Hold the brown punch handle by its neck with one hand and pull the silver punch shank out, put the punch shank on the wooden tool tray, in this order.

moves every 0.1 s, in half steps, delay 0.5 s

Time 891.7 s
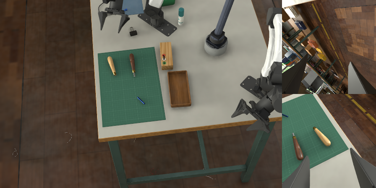C558 R446859548482560422402495519075 L570860433432564464573552454075

hold
R503502495504490508500
R511502488512472521500
R515504481518456534500
R518502478519448543500
R520504475518444547500
R522506472521438551500
R519508469520434555500
R516506467518430561494
R515506464514428564500
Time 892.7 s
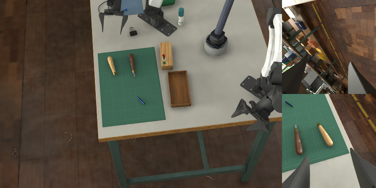C558 R448860546488563423402478498075 L570860433432564464573552454075

R519506462513426565491
R523506460511422564500
R523508457510420566495
R519508455508418566500
R518510457505420567495
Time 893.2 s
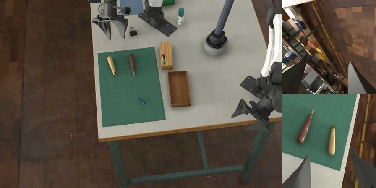C558 R455862538498571429438444445069 L570860433432564464573552454075

R516512455503420566500
R518514457503422563495
R516518460500424559500
R517524465501426554495
R513530470501428552500
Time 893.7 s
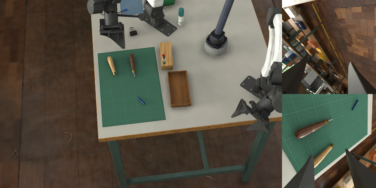C558 R462864529505577437518437425054 L570860433432564464573552454075

R510530475497432549500
R508532481498438545500
R507534490499444540500
R503532495498454535500
R501530498498464528497
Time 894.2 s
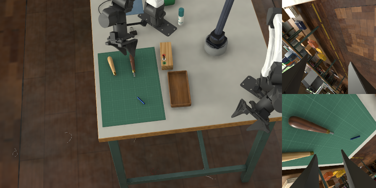C558 R468869521507581442584464460044 L570860433432564464573552454075

R503526500499476519497
R503522500
R500516500
R499510502500498503500
hold
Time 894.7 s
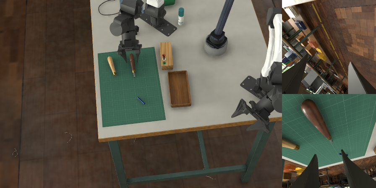C558 R470876517507582443600495505044 L570860433432564464573552454075

hold
R502520501500496500500 L469500520508500503500
R504536501498492499496 L438498540517502504493
R506546502 L413496554523504506500
R502544501500492500493 L404494557527502504487
R500540500 L394496565529502503500
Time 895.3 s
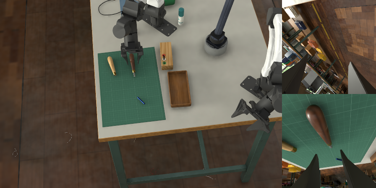C558 R471879517507582443599500513041 L570860433432564464573552454075

R500534500498496499470 L389498564532502503492
R502524501 L381494563533502501500
L371490563532500500492
L368494564531500497500
L367500568532500496493
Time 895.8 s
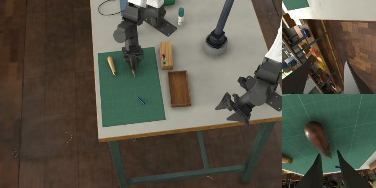C558 R471886518510582444599500517030 L552859445429567478569562462060

L372506572532500493500
R505518511 L375510574530502492495
R504496508505502493500 L380514577531502487500
R504472508506506487500 L387518578532502486500
R505450503507512476500 L399520578527502485500
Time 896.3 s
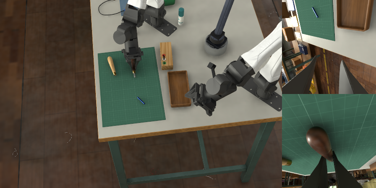C558 R471887516510580441598501518014 L523860462430571501570569481037

R503432492503516468500 L402524581525502486500
R502426487499518463500 L412526578520502485500
R504430491501518460500 L421530574517500485500
R506444495505516462500 L434528566
R508458496504514466500 L447526558506498495500
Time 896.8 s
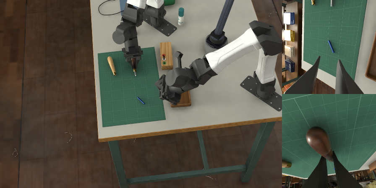C558 R472885518513582445599494515014 L495862480437575521576565497032

R505474496503508478500 L466520545
L480516535
L488510521
hold
L489502502499498502500
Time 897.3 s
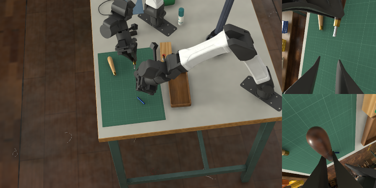C558 R473870517529578444594466502014 L475867497443576531581559505032

L489504502
hold
L492506504
L496516512498500499500
L504528522499500494494
L503530527501500496500
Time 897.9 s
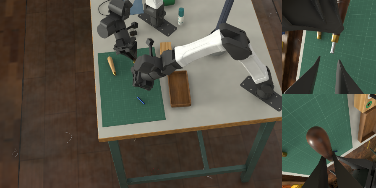C558 R473869517532577444592461499014 L473869503444577531582557506032

L502524526500500497490
L501520520500500497500
L502520514
L500520507
hold
hold
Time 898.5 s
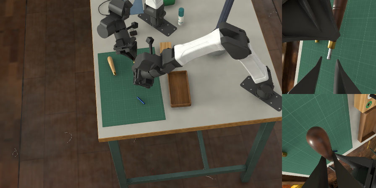C558 R473869517532577444592461499014 L474870507445577532582557505026

hold
L496510499
L491506496500498497480
L491504499
hold
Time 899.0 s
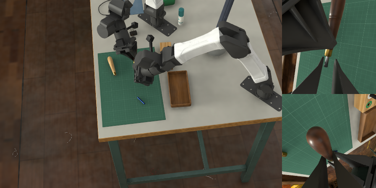C558 R473869517532577444592461499014 L474871509445577532582557504020

hold
R500496497 L496510495
R500498503502504497500 L494512484498496496500
R504502512506504495500 L492514470495494497500
R508508523510504492500 L489514449494490498500
R514512536517504490500 L485514424490486498500
R516518547522506489500 L483512398487480498500
R519522557526506487500 L479508376484476499500
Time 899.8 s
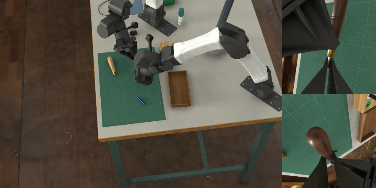C558 R474869517532577444592461499014 L473870509445577532582557505006

R521526564530508485500 L478504360483472500500
R526528567533506484500 L478498363482472502500
R521522546 L485496416
hold
R506508516 L497502498
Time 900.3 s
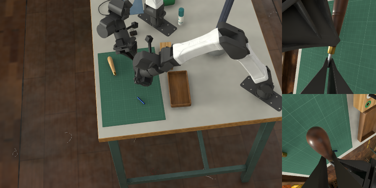C558 R473869517533577445592460498014 L472870506446578531583556505006

hold
R502510511507500500500 L504504501
R495514497499494512500 L533494501498502496500
R488518482490488525500 L569484502497504493500
R486524475486482534500 L599480513499508492500
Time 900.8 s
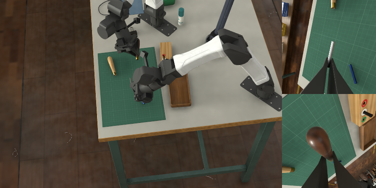C558 R476871524536581453589455491014 L470870485442579517581557512006

R485526480484480537500 L603480516499510492500
R485528483484480540500 L610488513499508492500
R487530484484480540500 L617498511499508492500
R489532485485482539500 L620510510500508490500
R489534488487484532500 L611518512500510490500
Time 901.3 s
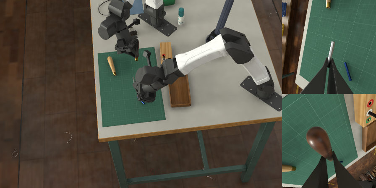C558 R475873523532582453592461495014 L475870485444581518583555511006

R493534493492490521500 L597524511500508493500
R496532495496494512500 L584528509499508494500
R498528496 L559534507501506496500
R498524499 L532536503501504496500
L514524500
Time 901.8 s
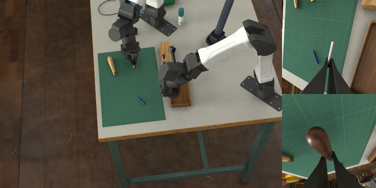C558 R472881519515583447599491513014 L501870488451585520587549505006

R499514504
hold
hold
L501522498500498500500
L500538497498498499500
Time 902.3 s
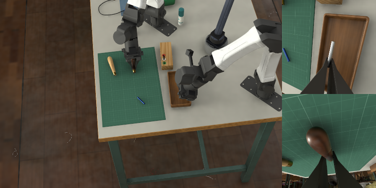C558 R471887517510582444598500517014 L519878490459588521591542500006

L500548497498496499500
L497544498
L498536499
L501528498
L501520498
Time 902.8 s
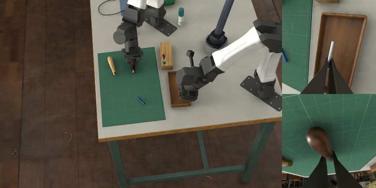C558 R471887517509582443598501517014 L519879490458588521590543500006

hold
hold
hold
R501514506503498502516 L510518500501498496510
L510518500501498496509
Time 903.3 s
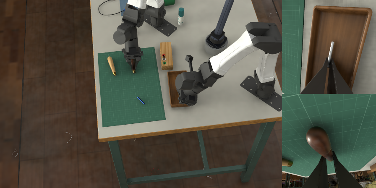C558 R471887517509582443598501517014 L518887489457588520590544501006

R507514507504498498500 L516522501
hold
R507498507502498497500 L518506498
R505470506500498497500 L518478495499500494500
R506442509498498496504 L525450496500502497506
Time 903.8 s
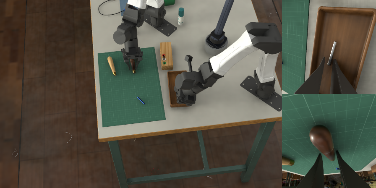C558 R470887517508582443598503517029 L516886489454586520588547501016

R503418509 L525424488
R497412518494498498521 L526414484500500507528
R493418531496498499500 L527414482
R491434540497498500521 L527426482500500503532
R493450541 L523438482
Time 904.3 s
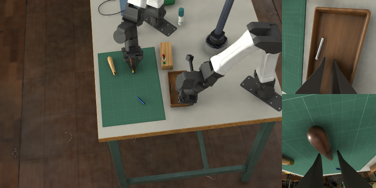C558 R471885518509583444599501517030 L519885489457588521590544500015

R497464529 L516456484
L508472491500502503500
R500484503
L500486500
hold
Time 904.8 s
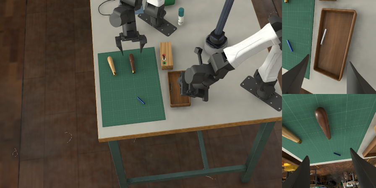C558 R470869525510582443598500517075 L526868485456587520589545501075

hold
hold
hold
hold
hold
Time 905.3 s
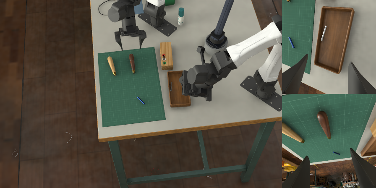C558 R469866529510582444598500517075 L528866484456588521590544501075

hold
hold
hold
hold
hold
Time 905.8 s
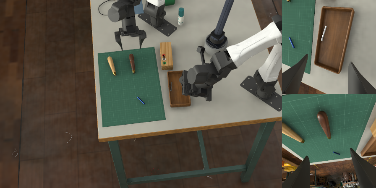C558 R469866528510582444598500517075 L528866484456588521590544501075

done
